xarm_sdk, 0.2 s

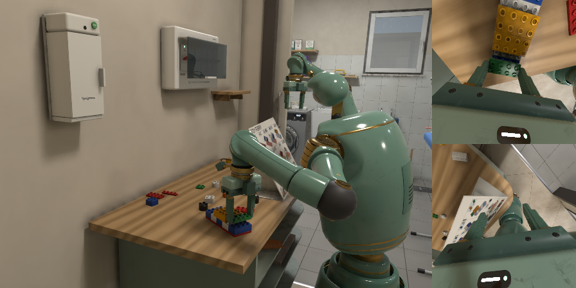R 432 -270 1140, 0 1 -100, -49 -87 0, 77. L 274 487 877, 0 1 -100, -38 -93 -1, 63. Base. Camera -188 1291 1276, 56 -81 -20, -82 -57 2
right.set_servo_cartesian([432.0, -270.1, 1140.4, -179.9, 0.4, -29.2])
right.set_gripper_position(597)
left.set_servo_cartesian([273.5, 487.2, 877.1, -179.4, 0.0, -22.2])
left.set_gripper_position(484)
base.move(0.0, 0.0, 0.0)

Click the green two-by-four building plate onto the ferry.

right.set_servo_cartesian([432.2, -270.3, 1140.3, -179.8, 0.5, -29.3])
left.set_servo_cartesian([272.8, 486.2, 870.7, -179.5, 0.0, -22.2])
left.set_gripper_position(405)
